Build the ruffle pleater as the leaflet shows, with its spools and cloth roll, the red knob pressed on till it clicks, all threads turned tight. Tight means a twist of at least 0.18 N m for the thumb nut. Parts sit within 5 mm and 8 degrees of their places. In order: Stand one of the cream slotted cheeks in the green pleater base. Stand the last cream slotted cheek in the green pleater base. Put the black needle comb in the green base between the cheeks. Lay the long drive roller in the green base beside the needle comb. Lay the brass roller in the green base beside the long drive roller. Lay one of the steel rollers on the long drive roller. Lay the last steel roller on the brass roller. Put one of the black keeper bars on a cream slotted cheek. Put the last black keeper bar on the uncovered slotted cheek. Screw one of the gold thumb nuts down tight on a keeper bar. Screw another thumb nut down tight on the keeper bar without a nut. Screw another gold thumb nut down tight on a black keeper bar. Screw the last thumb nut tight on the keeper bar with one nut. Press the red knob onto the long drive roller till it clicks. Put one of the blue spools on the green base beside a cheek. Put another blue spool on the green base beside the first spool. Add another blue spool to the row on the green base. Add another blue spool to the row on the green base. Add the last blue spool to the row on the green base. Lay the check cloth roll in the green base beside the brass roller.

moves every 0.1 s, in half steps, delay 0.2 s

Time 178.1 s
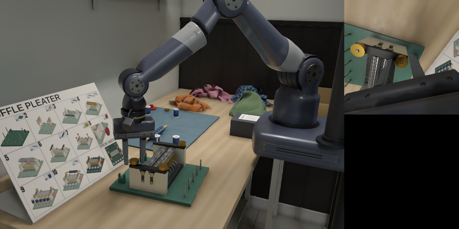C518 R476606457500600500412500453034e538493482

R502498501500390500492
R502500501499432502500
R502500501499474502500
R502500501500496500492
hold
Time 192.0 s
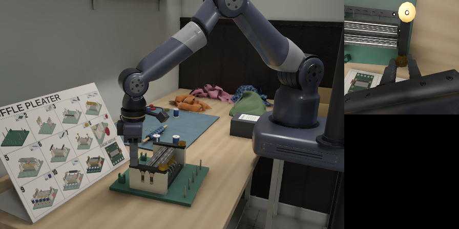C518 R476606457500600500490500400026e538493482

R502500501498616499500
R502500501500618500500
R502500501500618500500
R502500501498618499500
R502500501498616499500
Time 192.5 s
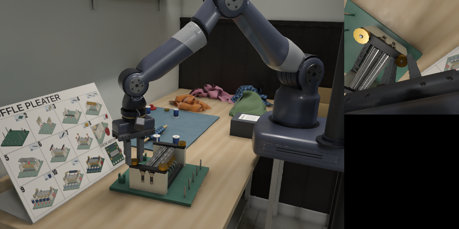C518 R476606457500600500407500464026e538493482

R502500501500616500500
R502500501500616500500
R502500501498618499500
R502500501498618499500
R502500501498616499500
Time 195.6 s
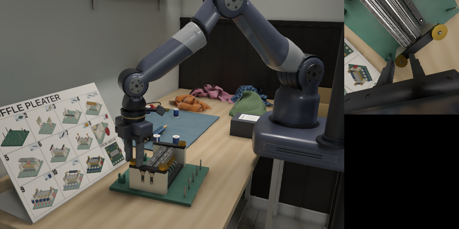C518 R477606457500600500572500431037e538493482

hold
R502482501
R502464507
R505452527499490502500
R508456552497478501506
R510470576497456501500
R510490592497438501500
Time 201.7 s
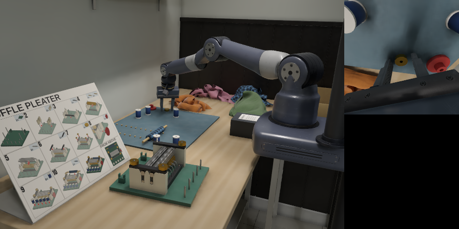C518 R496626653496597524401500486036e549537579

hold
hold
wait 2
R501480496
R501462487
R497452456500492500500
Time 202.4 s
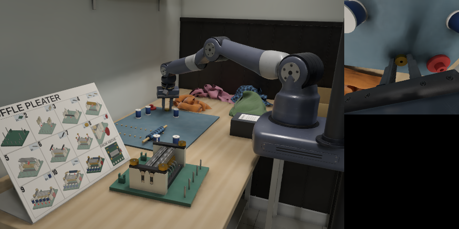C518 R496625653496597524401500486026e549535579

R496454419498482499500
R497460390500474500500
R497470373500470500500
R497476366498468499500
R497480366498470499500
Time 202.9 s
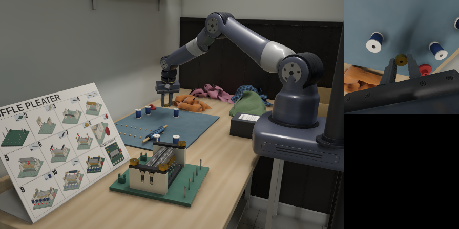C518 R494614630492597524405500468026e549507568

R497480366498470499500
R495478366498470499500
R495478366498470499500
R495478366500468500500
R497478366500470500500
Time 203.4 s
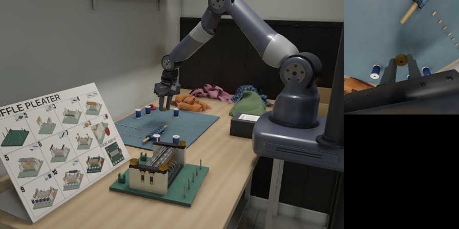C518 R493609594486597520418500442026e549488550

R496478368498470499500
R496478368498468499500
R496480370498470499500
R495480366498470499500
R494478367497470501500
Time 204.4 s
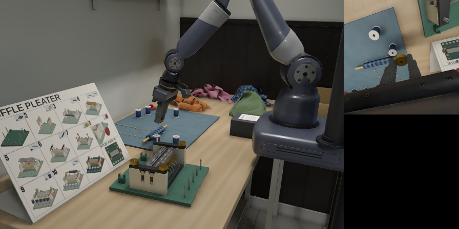C518 R490597521477597509465501407026e554471513

R496498404498478499500
R497514441498486499500
R498526476
R500520494
hold
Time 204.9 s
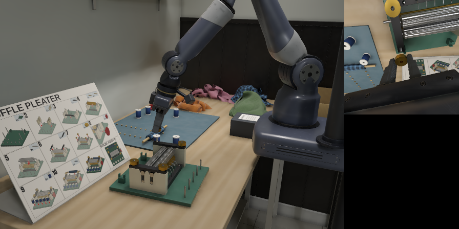C518 R489599500477597505481500402026e553472503

hold
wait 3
R502500505
hold
hold
hold
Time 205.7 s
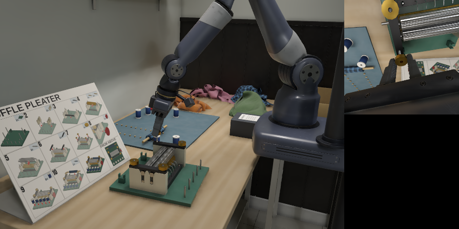C518 R489600500476597505481500402026e552473503

R504502501
R504506501
R502508501
R501508503
R501508503499500502500
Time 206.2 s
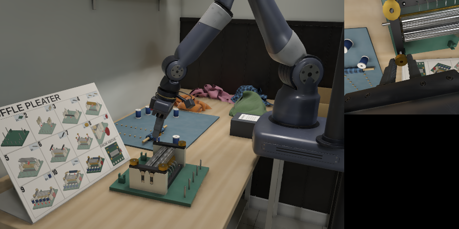C518 R490601500477597505481500402026e551474503

R502508501
R502510501
R502512501
R502510501
R502506501
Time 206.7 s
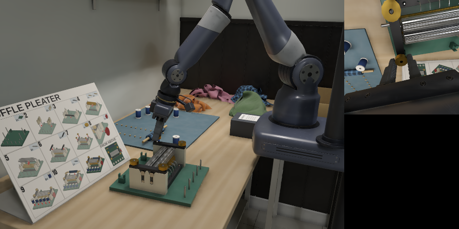C518 R490605500476597504481500402026e549475503

hold
hold
R502500501500500500510
hold
hold
hold
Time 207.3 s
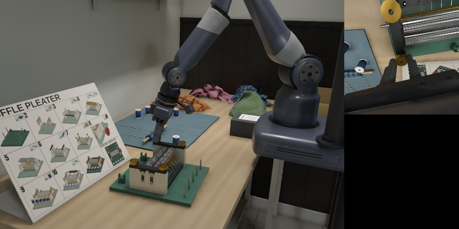C518 R490605500476597505481500402031e548476503

R501498503499500497500
R503498503499500491500
R504498501498500482500
R504498500495500474500
R504498500495500474500
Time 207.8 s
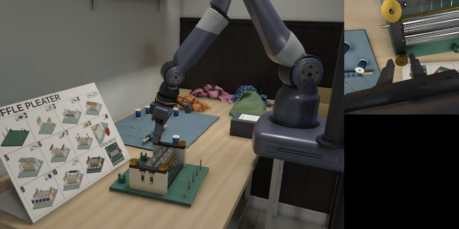C518 R490605500481598504481500402036e547477503

R504498500495500479500
R504498500497500486500
hold
hold
hold
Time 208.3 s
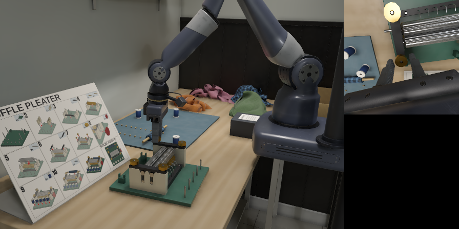C518 R490605500499600500481500402036e544480504

R502498501500500500492
hold
R502500501500500500492
R502500501500500500492
R502500501
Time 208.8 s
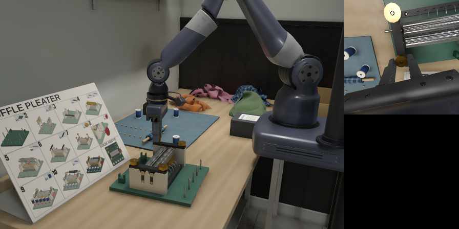C518 R490605500500600500481500402027e544480504

hold
R502500501500500500492
R502502501
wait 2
R502502501500550500500
R502502501499600502500
R502502501497616501500
R502502501497618501500
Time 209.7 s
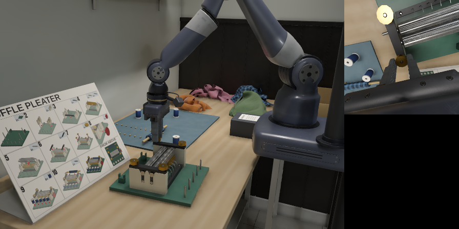C518 R490605500499600501447500415026e544480504

R502502501498618499500
R502502501500618500500
R502502501499620502500
R500502500497618501500
R500502500497618501500
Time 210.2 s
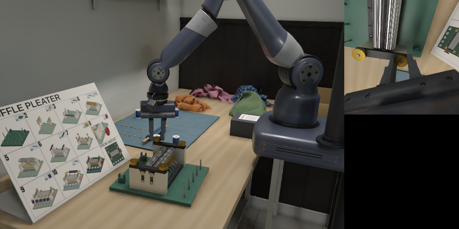C518 R490605500500600501400499509026e544480504

R500502500499620502500
R500502500500618500500
R500502500497616501500
R500502500499618502500
R500502500499618502500
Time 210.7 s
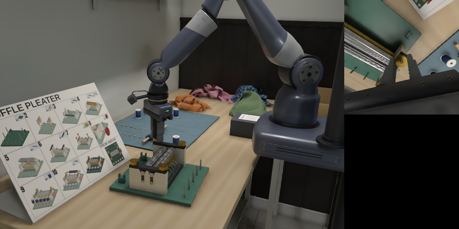C518 R491605500500600500464500593026e544480504

R500502500497620501500
R500502500497618501500
R499502502497618501500
R499502502499618502500
R499502502499618502500
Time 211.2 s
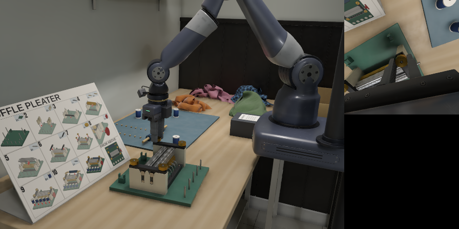C518 R491605500500600500568500573026e544480504

R499502502499618502500
R501502503499616502500
R501502503499618502500
R501502503499620502500
R501502503499620502500
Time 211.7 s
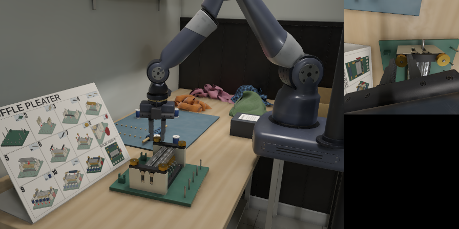C518 R490605500500600500596500472026e544480504

R502502501499618502500
R502502501499610502500
R502502501500570500500
R502502501500524500500
hold
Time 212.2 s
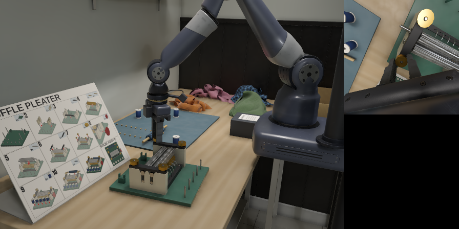C518 R490606500500600500532501405026e544480504

hold
R502502501500456500510
R502502501500410500508
R502502501500388500500
R501500503500384500500
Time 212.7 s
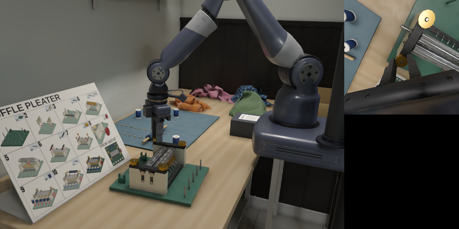C518 R490606500500600500560500420034e544480504

R501498503500382500500
R502498501502382501500
R502498501502382501500
R502498501500382500500
R502498501500382500500
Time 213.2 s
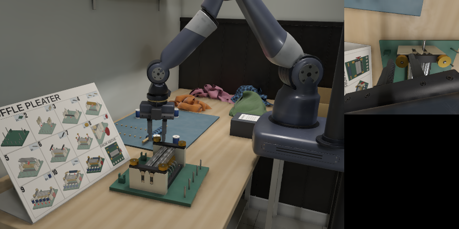C518 R490606500499600501598501519034e544480504

R502500501500380500500
R502500501500382500500
R503498503502382501500
R504498501502382501500
R502498501503382499500
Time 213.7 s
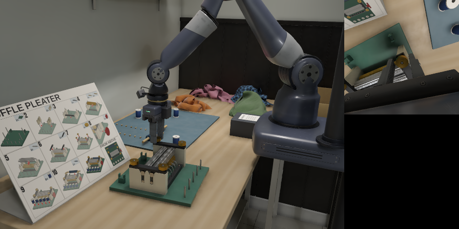C518 R490606500499600500525500597034e544480504

R502500501501382498500
R502500501500380500500
R502498501500384500500
R502498501502382501500
R502498501502382501500
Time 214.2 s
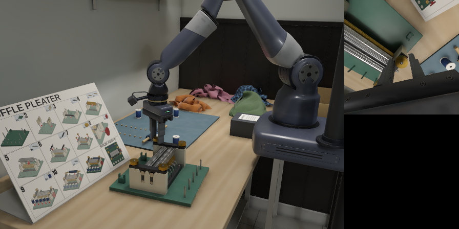C518 R490606500500600500424500565034e543480504

R502498501500382500500
R501498503500382500500
R501500503502382501492
R502500501502382501500
R504498500500388500492
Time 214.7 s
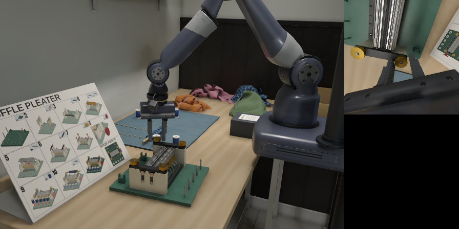C518 R490606500499600500408499461030e543480504

R502498501500432500492
R499498502500476500500
hold
R499498502500500500492
hold
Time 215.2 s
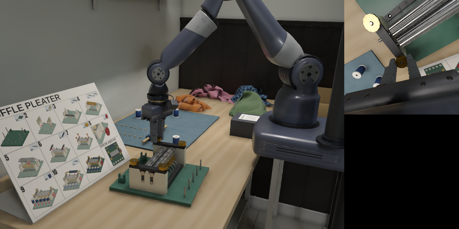C518 R491606500500600500442500419024e543480504

hold
R499498502500550500500
R499498502499600502500
R499498502499618502500
R501498503499618502500
R501498503499620502500
R501498503499620502500
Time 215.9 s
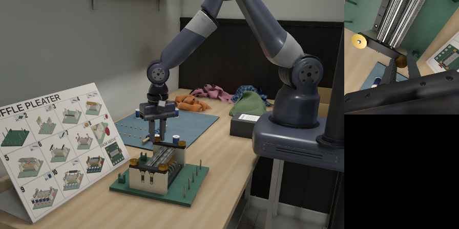C518 R490606500500600500403500475024e543480504

R501498503499618502500
R501498503499618502500
R502498501499616502500
R502498501499618502500
R502498501499620502500
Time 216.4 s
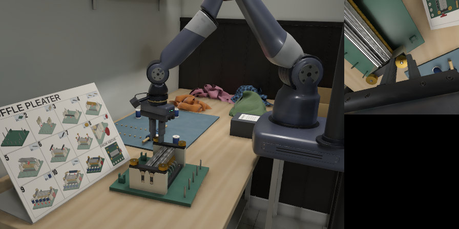C518 R490606500500600500435500576024e543480504

R502498501499618502500
R502498501499616502500
R502498501499618502500
R502498501499618502500
R502496501499618502500
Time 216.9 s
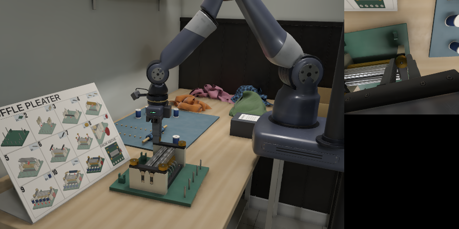C518 R490606500500600500540500592024e543480504

R502496501499618502500
R502496501499616502500
R502496501499616502500
R500496500499618502500
R500496500499618502500
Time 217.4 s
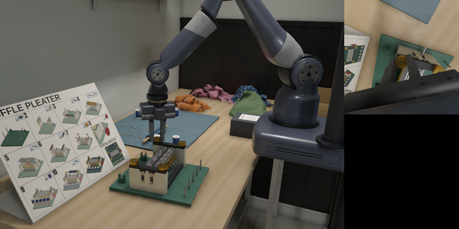C518 R490606500500600500600500505024e543480504

R500496500499618502500
R500496500499616502500
R500496500501610503500
R500496500501570503500
hold
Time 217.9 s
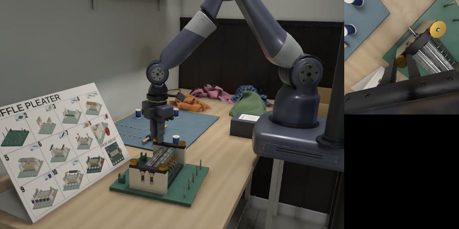C518 R491606500501600500549500413024e543480504

R500496500501504503500
hold
hold
R500496500499452502510
R500496500499404502500
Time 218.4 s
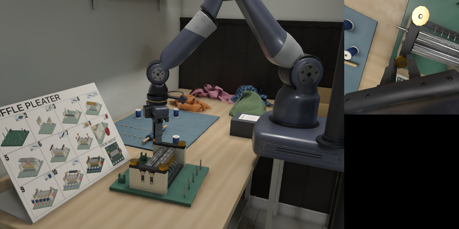C518 R491606500500600500530500405024e543480504

R502496501502386501500
R504500501502384501500
R502500501500382500500
R501498503500382500500
R501498503500382500500
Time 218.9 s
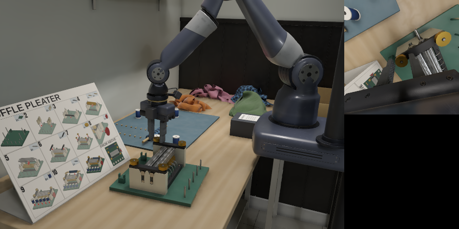C518 R490606500500600500593501464034e543480504

R504498501500380500500
R504498501502382501500
R502498501502382501500
R502500501500380500500
R502500501501382498500
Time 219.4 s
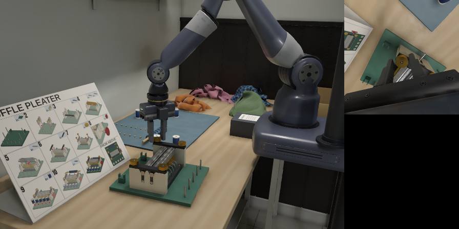C518 R490606500499600500573500569034e544480504

R502498501502382501500
R502498501500382500500
R502498501500382500500
R501498503502382501500
R502498501502382501500
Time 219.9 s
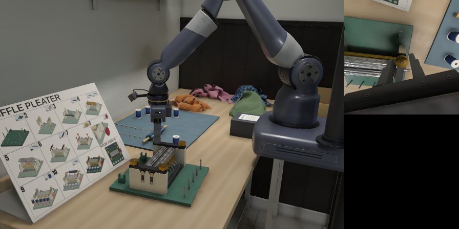C518 R490606500500600500470500595034e543480504

R502498501500380500500
R502500501500382500500
R504500501502382501500
R504498501502382501500
R502498501502384501492
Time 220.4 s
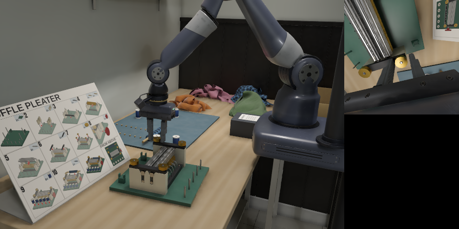C518 R490606500499600500401499514034e543480504

R501498503502382501500
R502498501500388500492
R502498501500432500500
hold
R502498501500496500492
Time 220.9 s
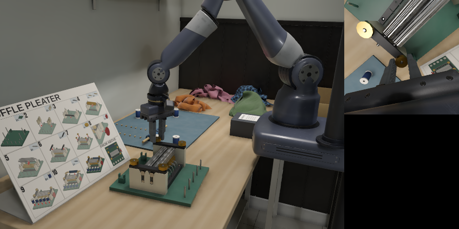C518 R490606500500600500438500421026e543480504

R502498501500500500500
R502498501500510500500
R502498501500550500500
R502498501500594500500
R502498501500612500500
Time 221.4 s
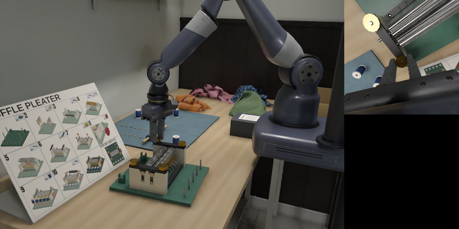C518 R490606500500600500436500423026e543480504

R502498501499618502500
R502498501499616502500
R502498501497618501500
R502498501497618501500
R502498501497618501500
